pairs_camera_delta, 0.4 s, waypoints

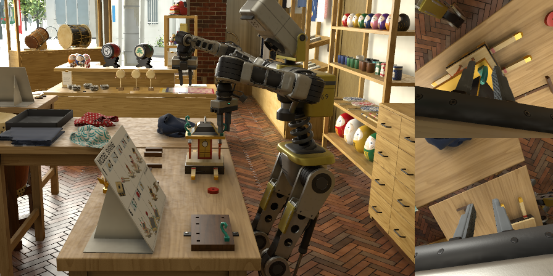R -99 -255 2281, 2 87 49, 99 5 -13, 30. L 66 -36 1987, -1 97 23, -70 16 -70, 30. Base. Camera 640, 2 -97 -24

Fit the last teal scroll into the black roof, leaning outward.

R: position x=+0 y=+0 z=+0 | L: position x=+1 y=-44 z=-15 rotation rx=+0.0 ry=-0.5 rz=-0.1 | base forward=+0 left=+0 turn_left=+0.0
